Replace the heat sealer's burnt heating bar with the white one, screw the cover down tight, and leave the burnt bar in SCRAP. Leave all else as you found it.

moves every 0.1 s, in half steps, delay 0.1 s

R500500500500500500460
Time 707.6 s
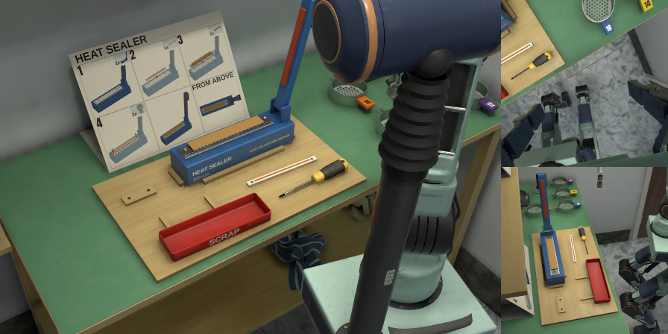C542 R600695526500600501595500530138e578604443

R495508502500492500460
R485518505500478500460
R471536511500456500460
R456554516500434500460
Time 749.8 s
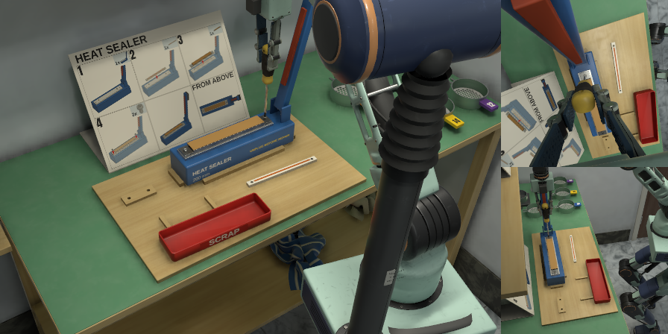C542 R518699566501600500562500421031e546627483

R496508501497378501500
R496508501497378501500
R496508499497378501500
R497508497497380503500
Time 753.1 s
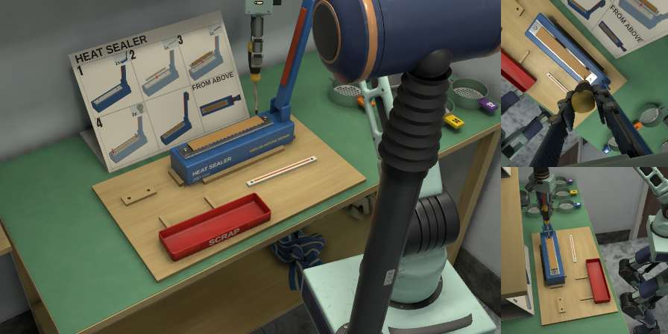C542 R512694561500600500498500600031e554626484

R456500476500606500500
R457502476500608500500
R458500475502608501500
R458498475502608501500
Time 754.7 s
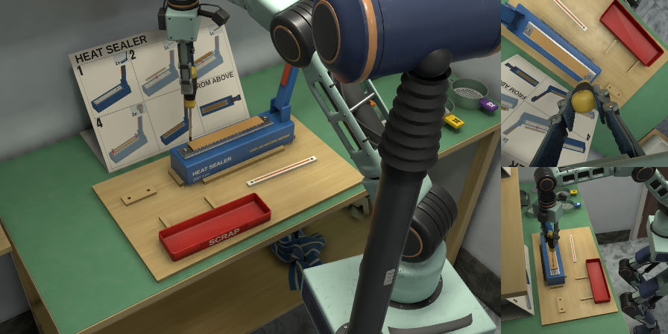C542 R473696537500600500493500400031e527627467

R495506496500512500500
hold
hold
hold
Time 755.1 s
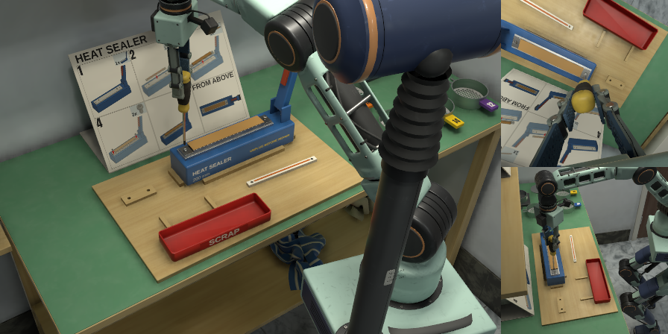C542 R470697534500600500470500404031e526628466

R501504496
R504510495
R501516496
R501518498
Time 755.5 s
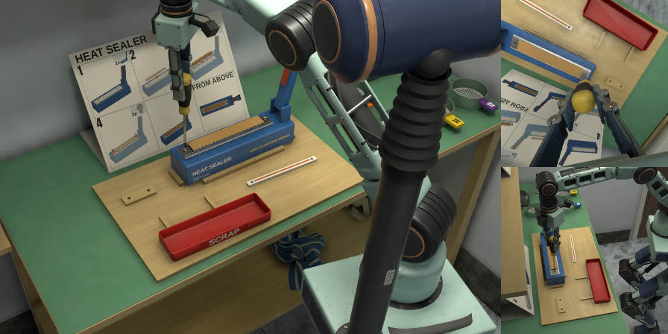C542 R470698534500600500471500404031e526627465

R500514500
R500506500500502500500
hold
hold
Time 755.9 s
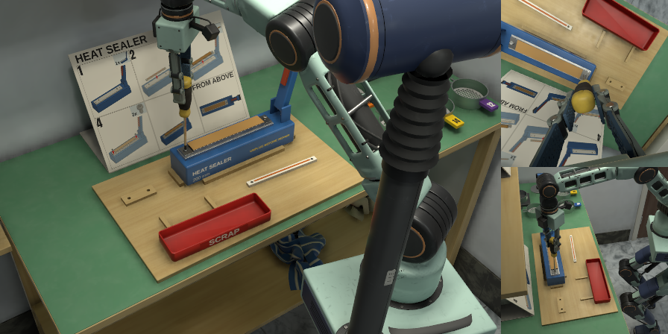C542 R470700533500600500470500405031e526627465

R499508502500458500500
R499508502498414499500
R499508504498394499500
R497508503498386499500
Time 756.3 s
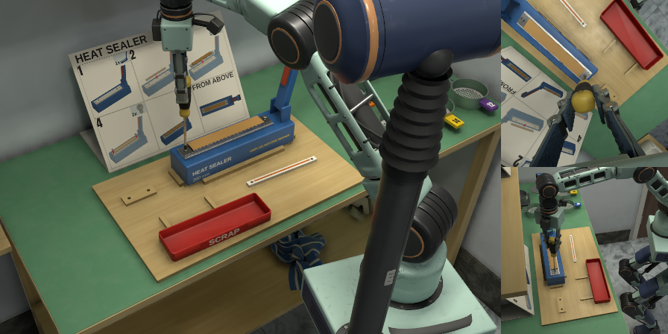C542 R470700534500600500511500401031e527627467

R497508503498382499500
R497508501498382499500
R497506501497382501500
R497506501497378501500
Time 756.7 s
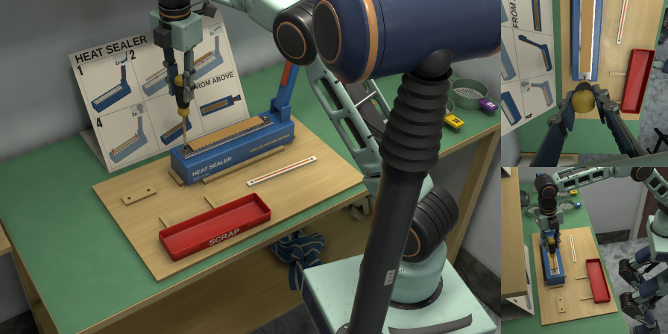C542 R470700534500600500583500445031e529628470

R496506499497380501500
R496506499497380501500
R496506499497382501500
R497506497497382501500
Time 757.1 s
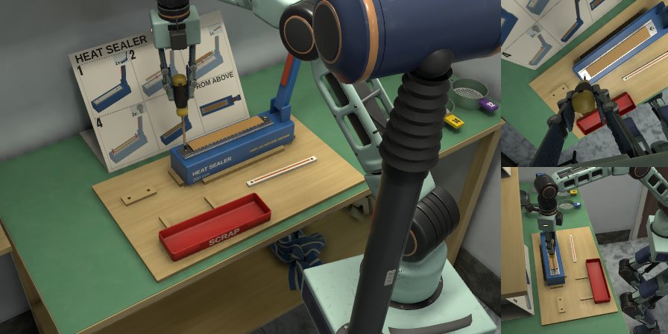C542 R469700534500600500595499531031e532628473

R497506497497380501500
R497506497497378501500
R499506496497380501500
R499506496497380501500
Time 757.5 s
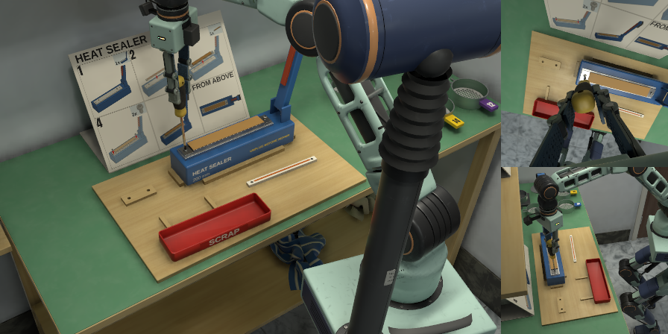C542 R469700533500600501535499594031e534628476

R501506496497382501500
R501506498496380501500
R503506499497380501500
R503506499498382499500
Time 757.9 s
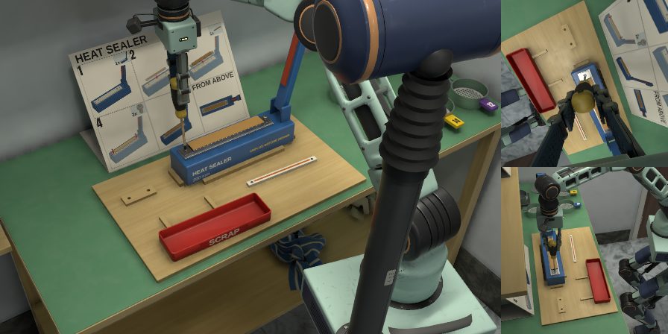C542 R469700533500600501459499591031e538628478

R503506499498388499500
R503504499498404499500
R502494501497440501500
R500484500497484501500
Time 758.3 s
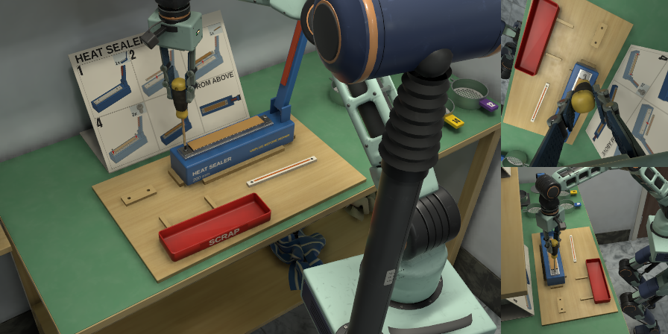C542 R470700533500600501404500527031e541628481

R498484499498538499500
R498494499501580498500
R497500501500604500500
R497498501502612501500
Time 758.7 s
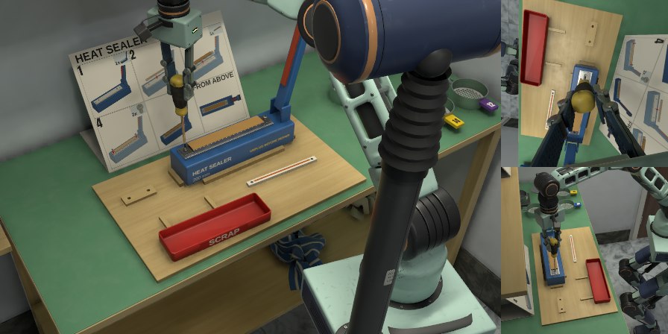C542 R469698533500600500415500552031e540629480

R497498501502618501500
R497500501500618500500
R499500504500620500500
R499500504501616498500
